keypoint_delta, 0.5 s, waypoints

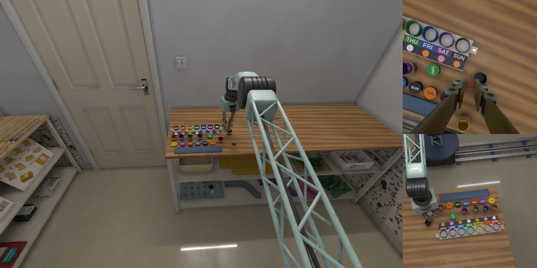R 189 792 1070, -2 100 2, 97 1 26, 21. Camera 870, 0 62 78, 100 0 0

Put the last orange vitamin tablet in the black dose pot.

R524507519507501505498500502
